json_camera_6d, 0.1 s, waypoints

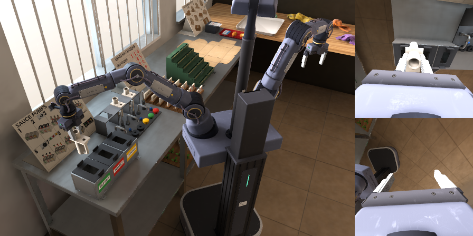R 771 -312 1782, 0 79 62, 95 -19 24, 110. L -465 77 1439, 3 76 65, 47 -58 66, 33. Base. Camera 1232, 0 -79 -62
{"right": {"position": [0.771, -0.312, 1.782], "rotation": [-0.304, -0.588, 0.750, 0.953, -0.186, 0.241], "gripper": 0.110}, "left": {"position": [-0.465, 0.077, 1.439], "rotation": [-0.884, -0.278, 0.377, 0.467, -0.584, 0.664], "gripper": 0.033}, "base": [0.000, 0.000, 0.000]}

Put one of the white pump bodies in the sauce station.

{"right": {"position": [0.771, -0.312, 1.782], "rotation": [-0.304, -0.588, 0.749, 0.953, -0.185, 0.241], "gripper": 0.110}, "left": {"position": [-0.437, 0.125, 1.401], "rotation": [-0.883, -0.290, 0.368, 0.469, -0.541, 0.698], "gripper": 0.022}, "base": [0.000, 0.000, 0.000]}
